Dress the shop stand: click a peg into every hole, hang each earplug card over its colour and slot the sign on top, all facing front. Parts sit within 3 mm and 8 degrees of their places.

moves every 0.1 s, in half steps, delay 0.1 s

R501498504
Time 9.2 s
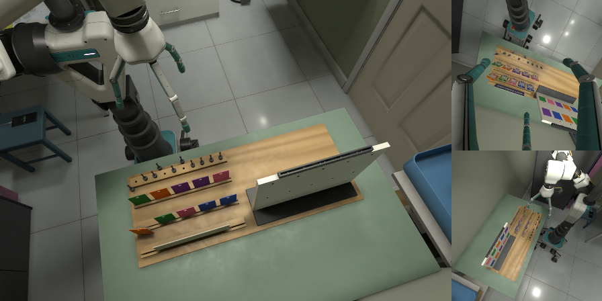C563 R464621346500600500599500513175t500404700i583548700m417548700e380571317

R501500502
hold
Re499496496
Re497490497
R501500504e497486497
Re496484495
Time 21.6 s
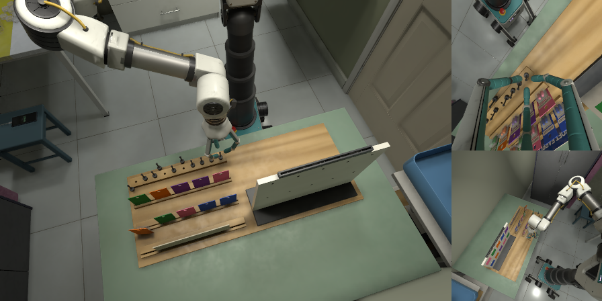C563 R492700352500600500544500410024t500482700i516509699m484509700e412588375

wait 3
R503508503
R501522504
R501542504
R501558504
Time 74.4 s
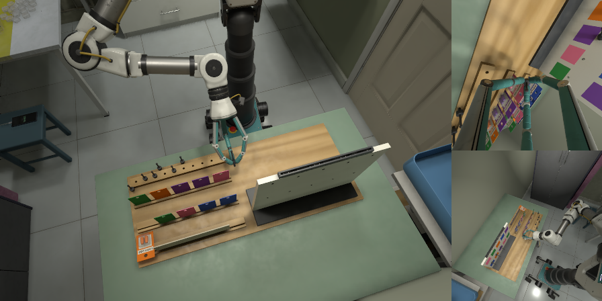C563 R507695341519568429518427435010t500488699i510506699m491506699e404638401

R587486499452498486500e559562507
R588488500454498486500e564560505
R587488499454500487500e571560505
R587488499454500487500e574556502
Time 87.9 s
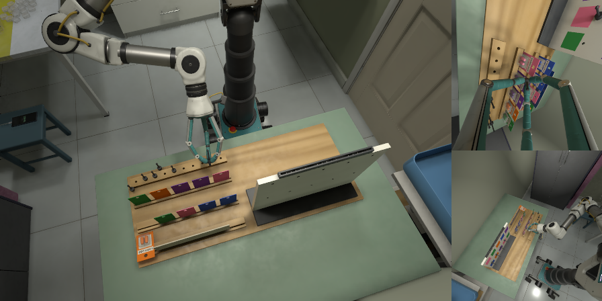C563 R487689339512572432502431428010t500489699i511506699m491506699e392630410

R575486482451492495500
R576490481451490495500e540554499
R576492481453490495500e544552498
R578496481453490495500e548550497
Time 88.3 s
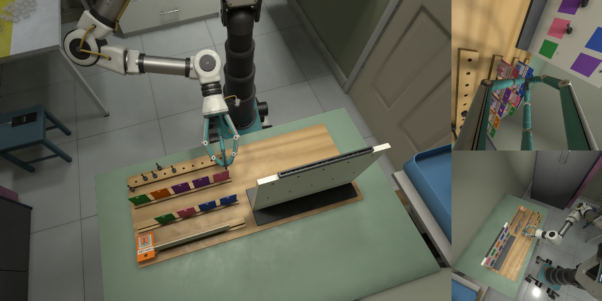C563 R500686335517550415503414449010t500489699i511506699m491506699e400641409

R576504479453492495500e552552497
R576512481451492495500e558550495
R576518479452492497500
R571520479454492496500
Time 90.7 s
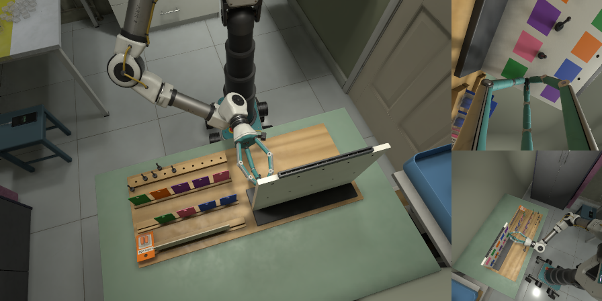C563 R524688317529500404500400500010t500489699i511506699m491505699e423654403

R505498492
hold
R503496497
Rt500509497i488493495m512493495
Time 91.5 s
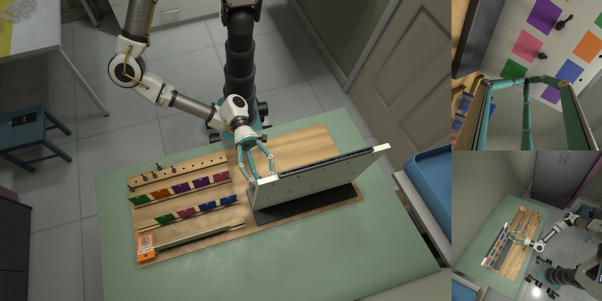C563 R525688316529500404500400500010t500488699i511506698m491505699e423654402

R503498497
R505498492
R506498487
R507498484
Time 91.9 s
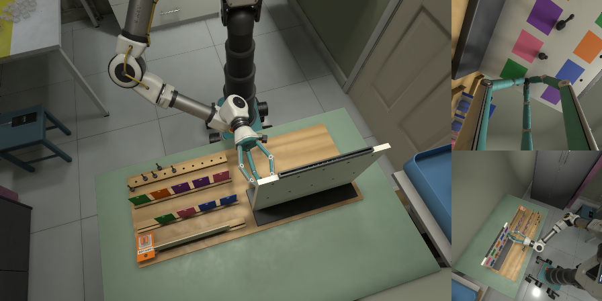C563 R525688315529500404500400500010t500488699i511506698m491505699e424654402

hold
hold
R502498495
R503498501
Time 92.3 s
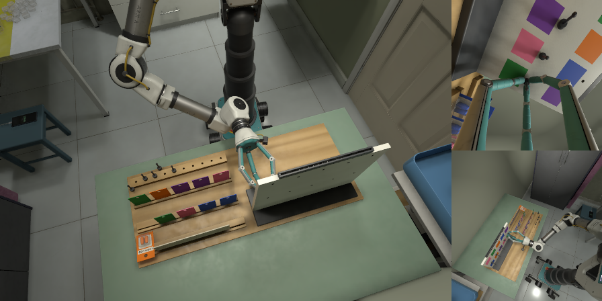C563 R525688314529500404500400500010t500488699i510506698m491505698e424654401

R500498504
R500498506
hold
hold
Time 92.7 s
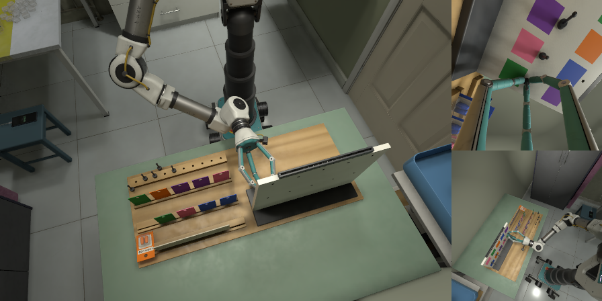C563 R525688314529500404500400500010t500488699i510506698m491505699e424654402

Rt500507498i491494497m509494497
Rt500502499i497498499m503498499
Rt500499500i501500500m499500500
Rt500499500i501501500m499501500
Rt500498500i501501500m499501500
Rt500498500i502501500m498501500
Rt500498500
Rt500498500m497502500
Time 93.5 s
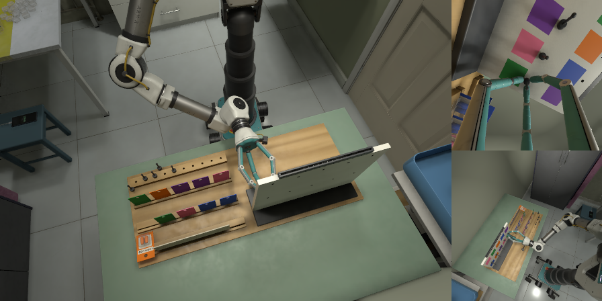C563 R525688314529500404500400500018t500484699i514508699m488507699e424654402

Rt500498500i502501500m497502500
Rm497502500
Rt500499500
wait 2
R500498511
R496498523
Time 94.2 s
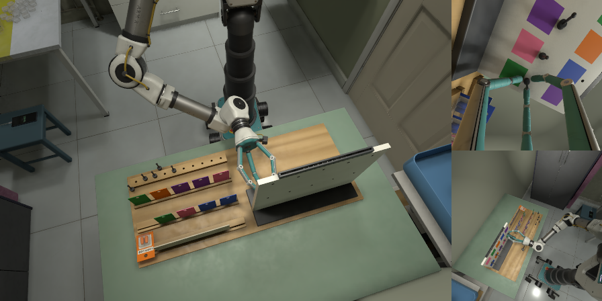C563 R525688314529500404500400500023t500482699i515509699m484509699e424654402

R490498540
R487496554503500501500
R486496559508500503500e469496519
R487494556515500505500
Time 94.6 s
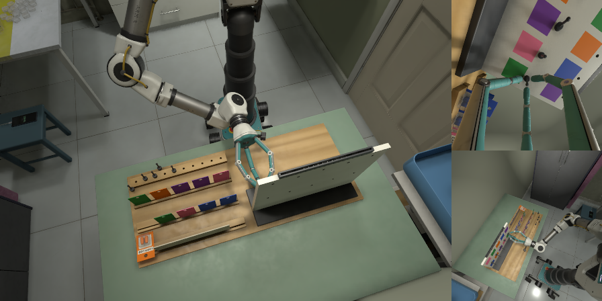C563 R523688321529501404500400499023t500482699i515509699m484509699e420655405

R484492553522500507500
R478492555531500507500
R464492552537500512500
R450490543541500512500e435456514
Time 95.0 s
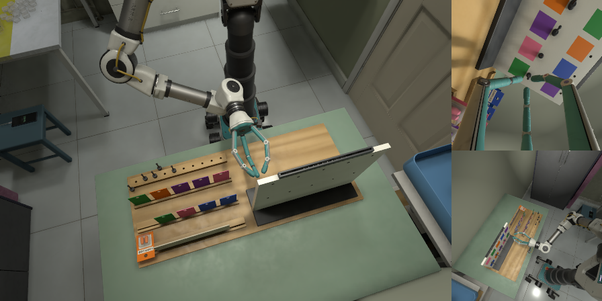C563 R520688330528516405504401485023t500482699i515509699m484509699e413652408

R435490527544500513500e426440507
R425490516546500513500e423428502
R418492510546500514500e424422503
R417490506546500514500e428416502
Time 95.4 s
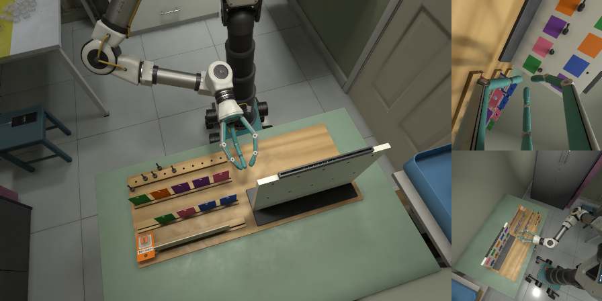C563 R508689335526541413511409461023t500482699i515509699m484509699e401642409

R417492506546500514500e432412502
R417492506546502513500e439410502
R417492506546502513500
R418492504546502513500
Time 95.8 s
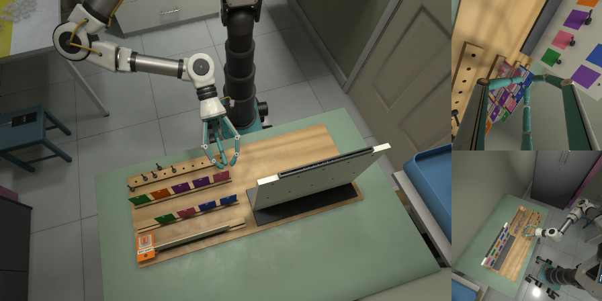C563 R494689336522564427518423438023t500482699i515509699m484509699e390627409

R418494504546500514500
R418496504546500514500
R418496504546500514500
R418496504546500514500
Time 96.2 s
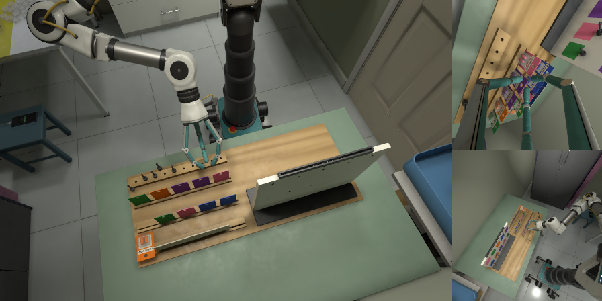C563 R479690337516583446523444421023t500482699i515509699m484509699e384614410

R418496504546502514500
R418496504548502514500
R420498505546502513500
R424498503546500513500e499464485
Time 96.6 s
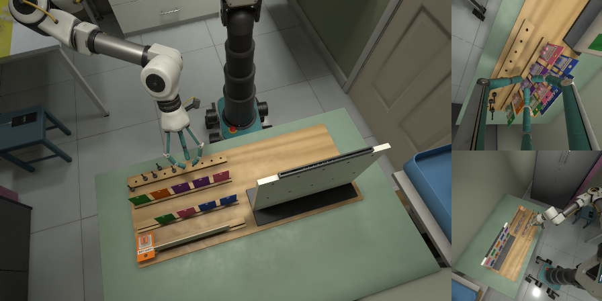C563 R464691339509595470526468409023t500482699i515509699m484509699e382606409

R435502504541500512500e507474478
R449506502536500510500
R471518503529500508500
R487530501522500507500
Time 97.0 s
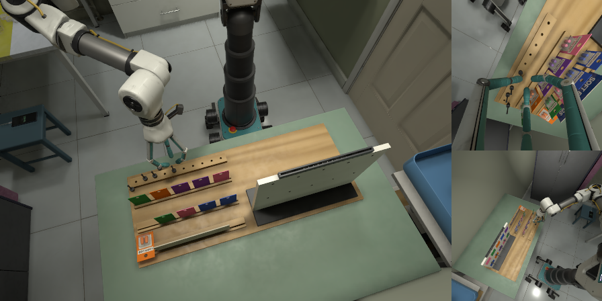C563 R453692340503600492528492404023t500482699i515509699m484509699e383603405

R496534501
R501530502508500503500
R501518504
hold
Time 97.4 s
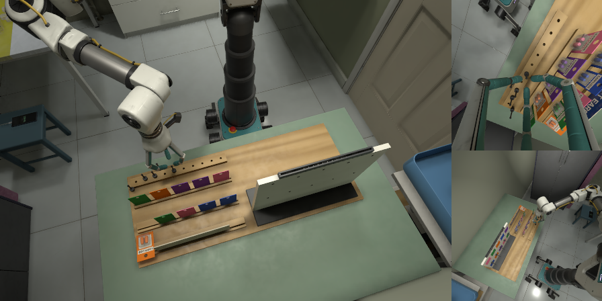C563 R451697341500600500528500404023t500482699i515509699m484509699e386605402

R503502501
hold
hold
hold
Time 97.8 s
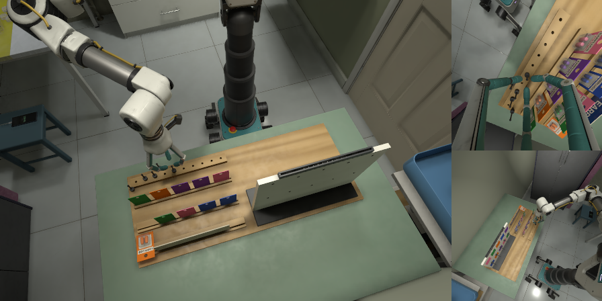C563 R451698341500600501528501404023t500482699i515509699m484509699e386606402

hold
R501504504
R501512504
R501530502
R503544501
R501554502
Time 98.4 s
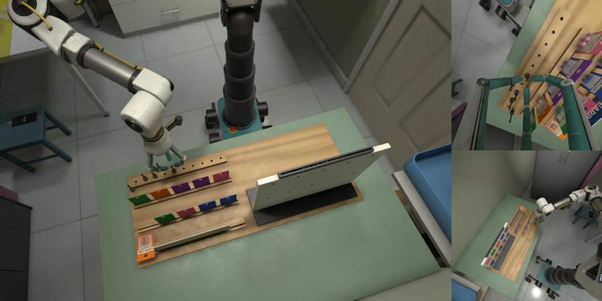C563 R451701341500600501528501404023t500482699i515509699m484509699e387607402

R501556502
R501544502
R501532504
R503516501
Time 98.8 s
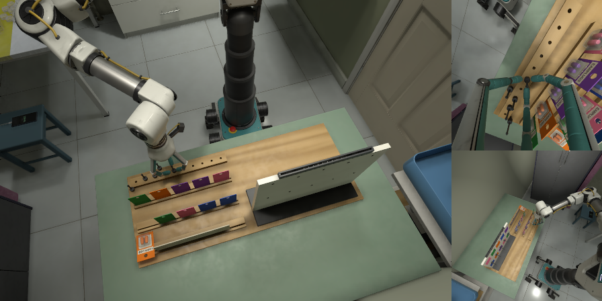C563 R451711341500600501528501404023t500482699i515509699m484509699e388611401

hold
hold
hold
hold
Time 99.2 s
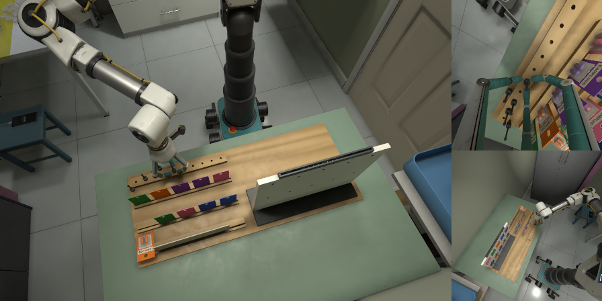C563 R451712341500600501528501404023t500482699i515509699m484509699e389611401

Rt500504500i497498500m504498500
hold
Ri497498500m504498500
Rt500504500i497498500m504498500
Ri497499500m504498500
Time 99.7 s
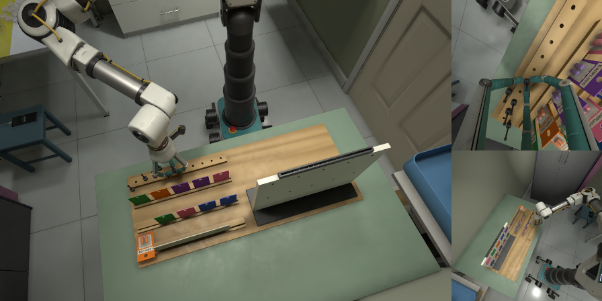C563 R451712341500600501528501404014t500487699i512506699m489507699e389611401

Rt500504500i497498500m504498500
Rt500502499i496498499m504497498
Rt500506498i491495497m509494496
Rt500510496i486492494m514492494
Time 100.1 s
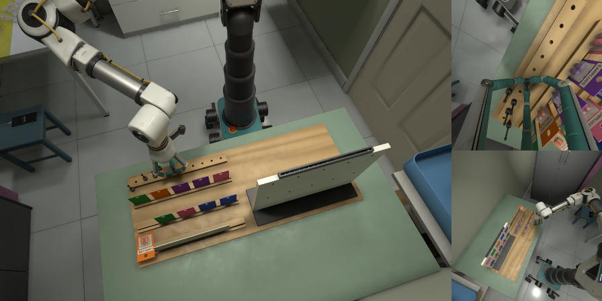C563 R451712341500600501528501404011t500488699i511506699m490506699e389611401

Rm513492494
hold
Rt500509497
Rm512493495
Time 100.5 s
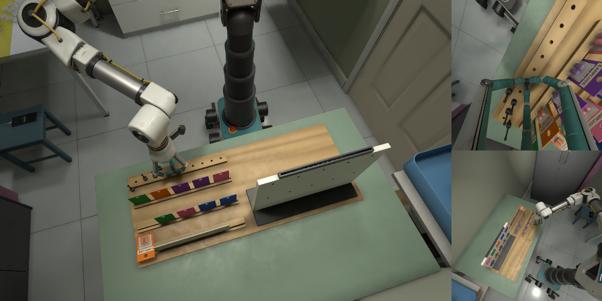C563 R451712341500600501528501404010t500489699i511506699m491506699e389611401

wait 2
R501486504
R501474504498500501500
R501456504493500498500
R506446504489500498500
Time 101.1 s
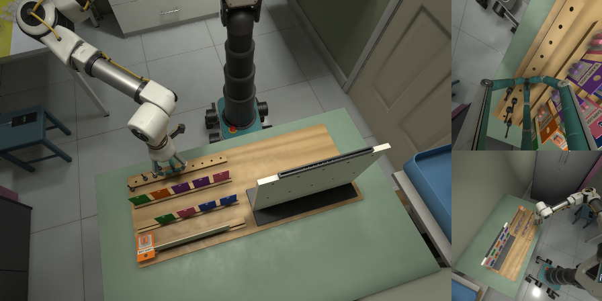C563 R451709341500600499528499404010t500489699i511506699m491506699e388610402

R524446506483500496500
R546454508481500495500e486486514
R575460510476500492500e496498506
R597462512470500490500e506510498
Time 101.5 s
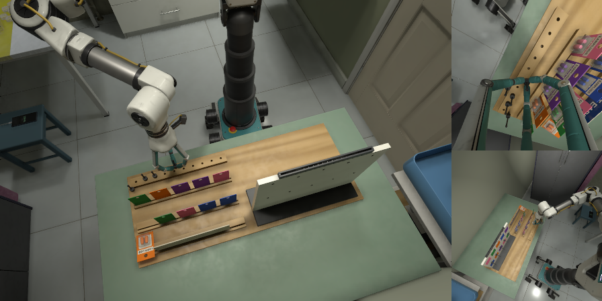C563 R457701341503599489528488405010t500489699i511506699m491506699e385608404

R617460515464500490500e512524493
R629458517462500489500e522536485
R633456517459500488500e533546479
R634456515459500488500e541554473
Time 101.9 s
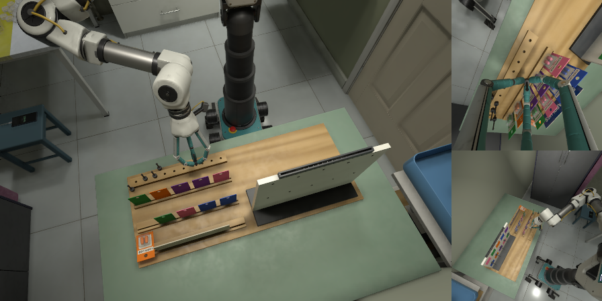C563 R478694342509594468526467409010t500489699i511506699m491506699e389613401

R634458515459500488500e552562469
R634458515459500488500e566570466
R635458517459500488500e576576464
R635458517458500486500e588578466
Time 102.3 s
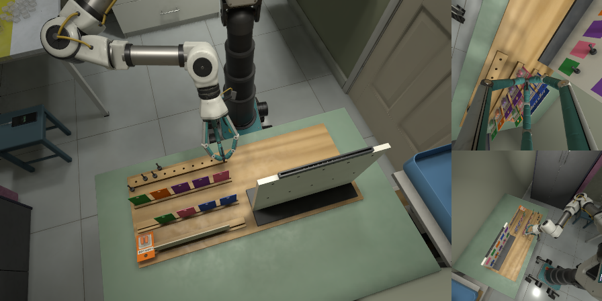C563 R500687342515584447523445420010t500489699i511506699m491506699e401625395

R636458514456500487500e598576465
R636460514457500489500e607574467
R635460512457500489500e617568470
R634460515459500488500e621562475
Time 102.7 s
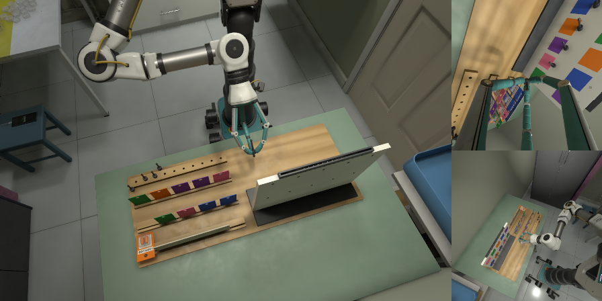C563 R524679343520567429518426436010t500489699i511506699m491506699e420638388

R634460513459500488500e623554481
R634460513459500488500e627546484
R635460512457500489500e628536487
R635462512457500489500e629528491
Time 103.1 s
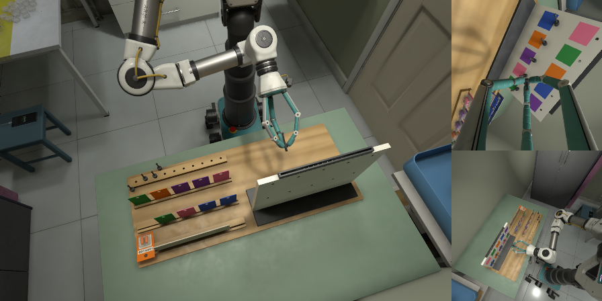C563 R546671344524547415513412455010t500489699i511506699m491506699e442647385

R635462512457500489500e629522495
R633462511459500488500e626514499
R628464511462498489500e621508503
R621466509463498488500e613500504
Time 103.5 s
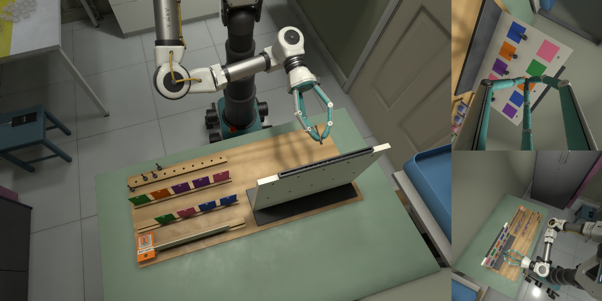C563 R569664345526523406506403477010t500489699i511506699m491506699e465650385

R605470507467498491500e597496508
R589474502471498492500e580494508
R564482488478498493500e555490503
R544490475483498496500e533488496
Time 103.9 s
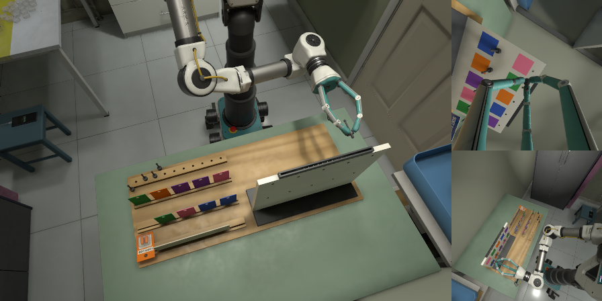C563 R585658345527505404501400495010t500489699i511506699m491506699e480649386

R524496467489500498500e516488492
R514498469
hold
R503498492500498500500
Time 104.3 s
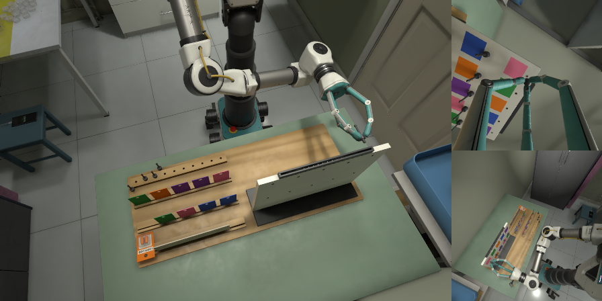C563 R588658340527500404500400500010t500489699i511506699m491506699e483648385

Ri487491494
hold
hold
hold
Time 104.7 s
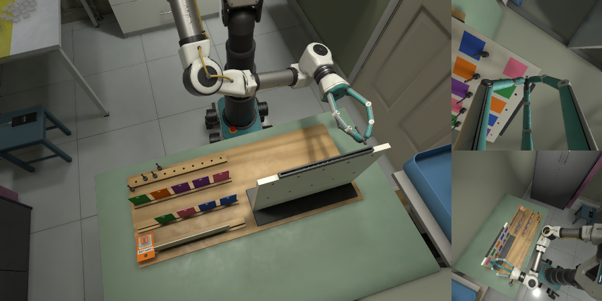C563 R588658339528500404500400500010t500489699i511505699m491506699e482647385

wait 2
R505498496500502500500
R507498491502504499500
R511498485503504501500
R511498483503504501500
R509498486
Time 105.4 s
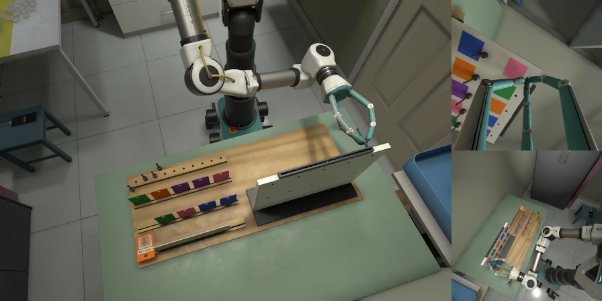C563 R589658337526501403500400499010t500489699i511505699m491506699e484647385

R506498489
R505498490
R503498490
R503498492
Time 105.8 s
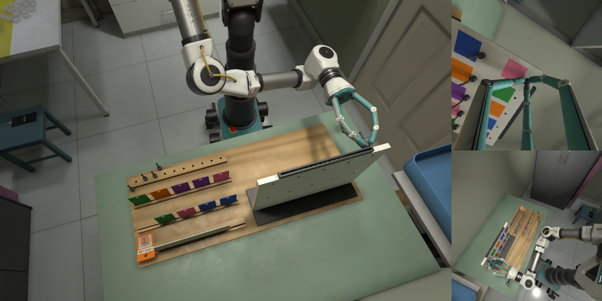C563 R590658335525502403500400498010t500489699i511505699m491506699e485647385

R504498494i487493494m511492495
hold
R504498499
hold
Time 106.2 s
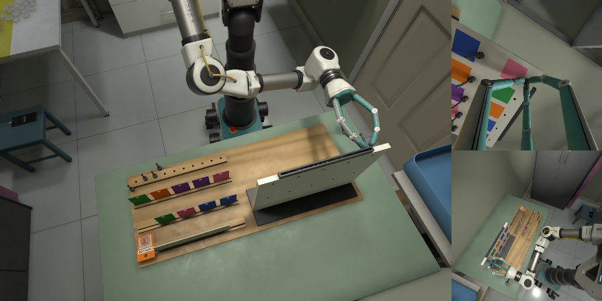C563 R590658334525502403500400498010t500489699i510506698m490505699e485647385

hold
R502500495500496500500
R501500491498494501500
R501500487497494499500
